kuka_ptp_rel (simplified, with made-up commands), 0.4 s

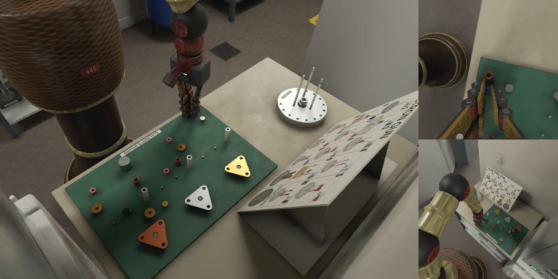R joints -20 25 48 94 0 13 -85, 460 157 34, -1 -1 -100, 96 27 -1, 9. Torso joints 411. Base. Camera 935 -236 666, -45 44 -78, 68 73 2

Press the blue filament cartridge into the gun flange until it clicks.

PTP_REL {A1 -1.58, A2 -5.63, A3 -3.44, A4 2.39, A5 -0.03, A6 6.46, A7 6.47}
GRIP(0.0)
